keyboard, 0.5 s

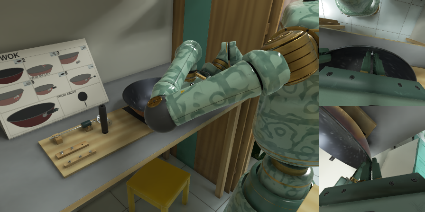R 174 438 845, -52 72 -46, 83 55 -7, 5. L 100 452 768, 2 100 -1, -76 0 -65, 8. Base. Camera 537, 0 50 87, 100 -1 0

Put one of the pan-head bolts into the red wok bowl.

R> x5 L> d2 f2 s2 x8
